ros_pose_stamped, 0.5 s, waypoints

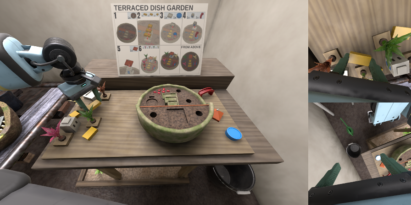R 276 -380 371, 0 0 -100, 0 100 0, 110. L 496 321 56, 0 0 -100, -93 37 0, 55. Base. Head 9 46. Camera 238 13 377, 68 11 -72, 16 -99 0
right_pose: {position: {x: 0.2764, y: -0.3801, z: 0.3710}, orientation: {x: 0.000, y: 1.000, z: 0.000, w: 0.000}}
right_gripper: {position: 0.1100}
left_pose: {position: {x: 0.4959, y: 0.3212, z: 0.0561}, orientation: {x: -0.560, y: 0.828, z: 0.000, w: 0.001}}
left_gripper: {position: 0.0551}
base: {forward: 0.0000, left: 0.0000, turn_left: 0.000}
head: {pan: 0.156, tilt: 0.805}

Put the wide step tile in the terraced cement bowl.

right_pose: {position: {x: 0.2763, y: -0.3802, z: 0.3710}, orientation: {x: 0.000, y: 1.000, z: 0.000, w: 0.000}}
left_pose: {position: {x: 0.5131, y: 0.2567, z: 0.1406}, orientation: {x: -0.447, y: 0.894, z: 0.002, w: -0.002}}
left_gripper: {position: 0.0466}
base: {forward: -0.0002, left: 0.0001, turn_left: 0.000}
